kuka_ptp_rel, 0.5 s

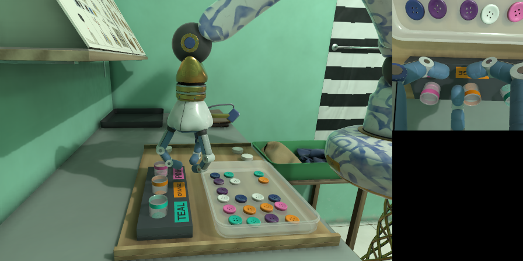R joints -31 48 -28 86 26 53 -74, 581 117 867, 1 0 -100, 37 93 0, 27, tips 0 -20 132, 18 10 133, -20 12 133. Torso joints 524. Base. Camera 570 591 1092, 0 -96 -28, -100 0 2

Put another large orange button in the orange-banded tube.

PTP_REL {A1 -12.05, A2 -9.50, A3 2.20, A4 19.35, A5 -2.22, A6 -11.18, A7 -3.30}
GRIP(20.9)
SET_thumb({thumb_x 0.0, thumb_y 0.1, thumb_z 1.4})
SET_index({index_x -0.5, index_y 0.0, index_z 0.4})
SET_middle({middle_x 0.6, middle_y 0.3, middle_z 0.0})
